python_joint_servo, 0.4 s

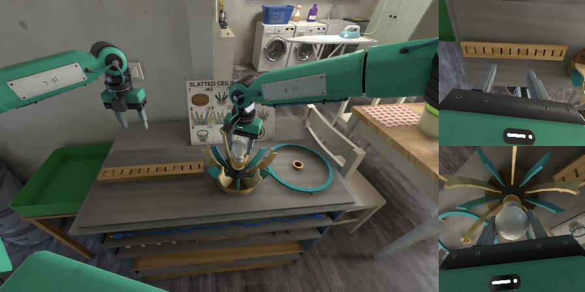R joints 115 2 -122 82 -58 66 74, 594 65 178, 0 0 -100, 12 99 0, 55. L joints 111 68 -102 104 -81 95 -133, 544 416 249, -1 0 -100, 20 -98 0, 58. Torso joints 666. Base. Head 14 42. Camera 135 22 604, 72 18 -67, 24 -97 0
right.servo_j([2.010, 0.031, -2.123, 1.438, -1.021, 1.149, 1.283])
right.gripper.move(0.055)
left.servo_j([1.931, 1.181, -1.778, 1.810, -1.406, 1.664, -2.317])
left.gripper.move(0.058)
torso.move(0.666)
base.move(0.000, 0.000, 0.000)
head.move(0.246, 0.737)

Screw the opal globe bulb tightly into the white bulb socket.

right.servo_j([2.059, -0.005, -2.201, 1.436, -0.933, 1.095, 1.838])
right.gripper.move(0.051)
left.servo_j([1.931, 1.180, -1.778, 1.808, -1.406, 1.664, -2.317])
